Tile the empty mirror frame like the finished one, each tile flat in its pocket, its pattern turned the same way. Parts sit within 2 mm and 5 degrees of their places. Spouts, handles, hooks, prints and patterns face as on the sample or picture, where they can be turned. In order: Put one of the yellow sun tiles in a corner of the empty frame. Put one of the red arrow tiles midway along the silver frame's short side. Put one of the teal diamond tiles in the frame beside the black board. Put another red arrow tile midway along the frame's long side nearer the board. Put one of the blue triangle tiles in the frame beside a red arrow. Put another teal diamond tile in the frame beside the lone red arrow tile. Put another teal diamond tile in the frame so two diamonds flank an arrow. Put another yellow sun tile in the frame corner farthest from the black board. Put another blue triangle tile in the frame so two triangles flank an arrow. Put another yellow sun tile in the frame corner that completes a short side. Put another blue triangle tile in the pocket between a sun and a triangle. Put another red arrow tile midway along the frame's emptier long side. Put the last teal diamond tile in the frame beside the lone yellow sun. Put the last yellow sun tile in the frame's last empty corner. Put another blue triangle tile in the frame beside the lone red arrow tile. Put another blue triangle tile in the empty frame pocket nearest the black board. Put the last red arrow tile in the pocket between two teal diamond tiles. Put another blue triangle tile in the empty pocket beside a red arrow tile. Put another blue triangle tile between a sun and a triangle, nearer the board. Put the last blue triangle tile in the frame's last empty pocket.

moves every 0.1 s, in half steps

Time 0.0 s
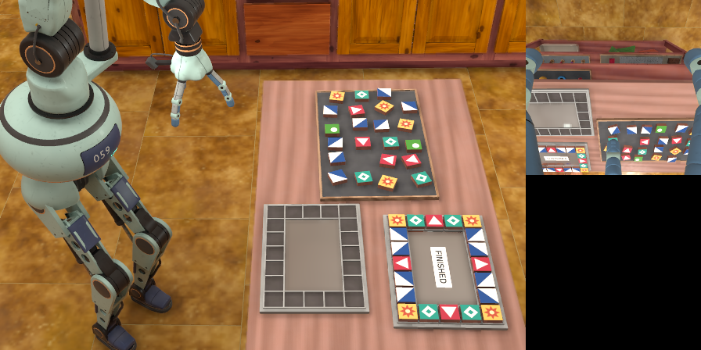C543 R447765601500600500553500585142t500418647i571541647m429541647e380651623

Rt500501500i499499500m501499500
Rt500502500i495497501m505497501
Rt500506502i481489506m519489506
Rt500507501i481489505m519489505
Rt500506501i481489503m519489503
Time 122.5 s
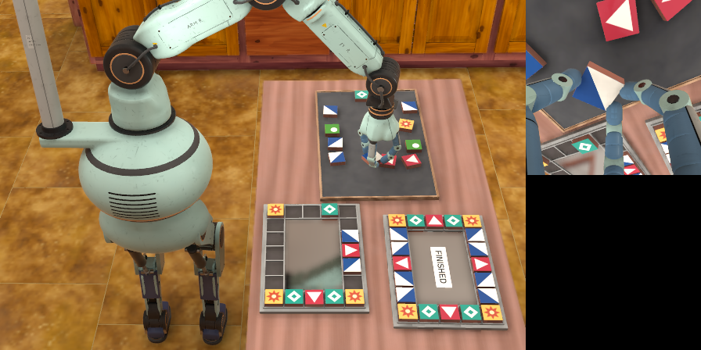C543 R557813595501600499555498416033t500457647i513508646m488508646e492694612

R479500398498470501500
R480502400498470501500
R478500402500470500500
R477502398500468500500
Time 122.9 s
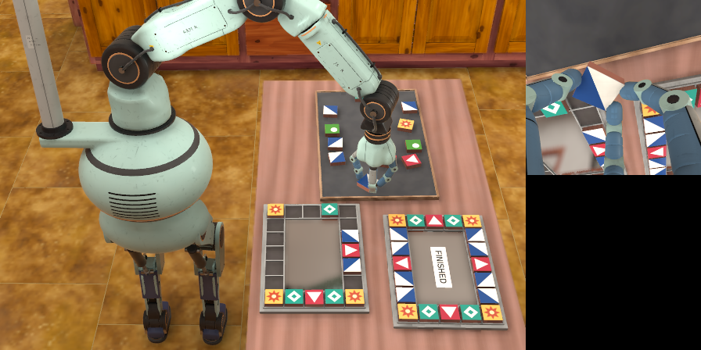C543 R552813573502600499573498431033t500457647i513508646m488508646e491694600

R477504398498468501500
R478504400498470501500
R478504400500470500500
R478508400500470500500
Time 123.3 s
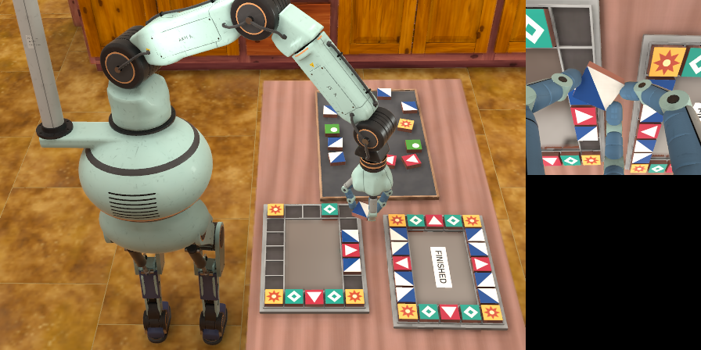C543 R547814550502600500587498450033t500457647i513508646m488508646e488697587

R478508400498470501500
R478510400498468501500
R478514402500468500500
R478516402500470500500
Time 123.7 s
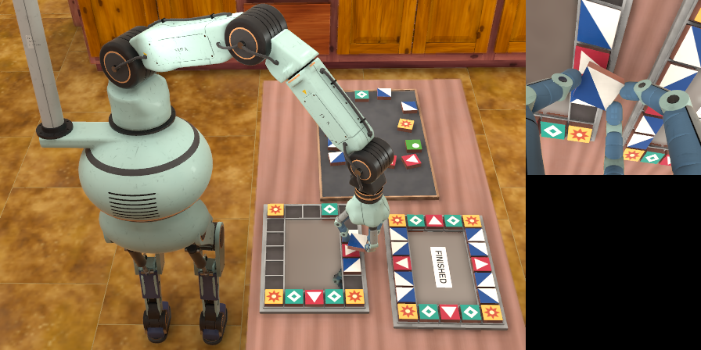C543 R542817529502600500596498472033t500457647i513508646m488508646e486704573

R482516414498470499500
R485518433498470499500
R491520455498476501500
R495518474498484501500
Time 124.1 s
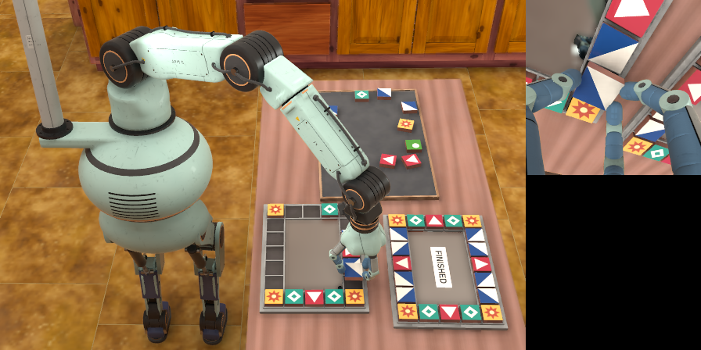C543 R539821513502600500600498493033t500457647i513508646m488508646e484712564

R497510490500490500500
R499504498
hold
hold
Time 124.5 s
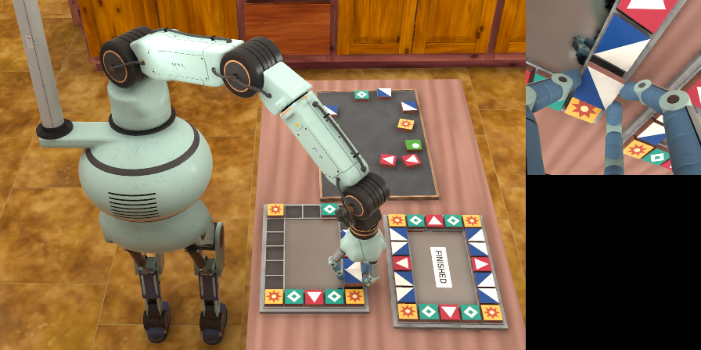C543 R539822512502600500600498497033t500457647i513508646m488508646e484714563

R502508499500502500500
R502516499500504500500
R502516501
R501512502
